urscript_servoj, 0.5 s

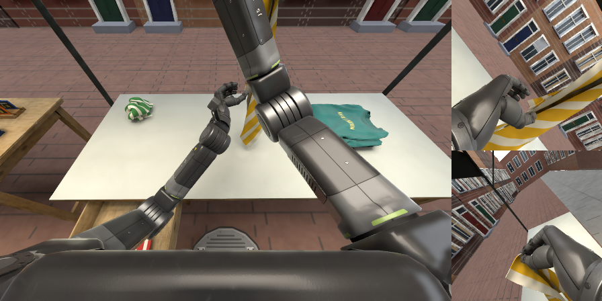R joints 83 -16 -26 72 -54 -115 113, 588 -124 1409, 91 -24 -34, -25 -97 0, 0, tips 12 37 125, 21 49 125, 4 51 128, -13 46 121, -28 49 109. L joints 26 2 -40 107 -34 -45 135, 553 -49 1138, 64 -76 7, -77 -64 0, 40, tips 15 -20 124, 21 -74 125, 4 -75 125, -13 -75 122, -27 -77 109. Torso joints 363. Base. Head 0 54. Camera 68 0 1445, 58 0 -81, 0 -100 0
servoj([1.4446, -0.2821, -0.4473, 1.2571, -0.9512, -2.0139, 1.9707]) # right
rq_move(255) # right
set_thumb([0.012, 0.037, 0.125]) # right
set_index([0.021, 0.049, 0.125]) # right
set_middle([0.004, 0.051, 0.128]) # right
set_ring([-0.013, 0.046, 0.121]) # right
set_little([-0.028, 0.049, 0.109]) # right
servoj([0.4600, 0.0390, -0.6946, 1.8625, -0.5866, -0.7922, 2.3645]) # left
rq_move(149) # left
set_thumb([0.015, -0.020, 0.124]) # left
set_index([0.021, -0.074, 0.125]) # left
set_middle([0.004, -0.075, 0.125]) # left
set_ring([-0.013, -0.075, 0.122]) # left
set_little([-0.027, -0.077, 0.109]) # left
set_torso([0.363])
set_base([0.000, 0.000, 0.0000])
set_head([0.0010, 0.9418])

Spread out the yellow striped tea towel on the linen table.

set_thumb([0.016, 0.057, 0.119]) # right
set_index([0.020, 0.039, 0.121]) # right
set_middle([0.004, 0.042, 0.124]) # right
set_ring([-0.013, 0.047, 0.121]) # right
servoj([0.4679, 0.0213, -0.6930, 1.8424, -0.5979, -0.7951, 2.3646]) # left
set_thumb([0.015, -0.019, 0.124]) # left
set_index([0.021, -0.075, 0.125]) # left
set_little([-0.028, -0.077, 0.109]) # left
set_base([0.000, 0.000, -0.0002])
set_head([-0.0008, 0.9413])
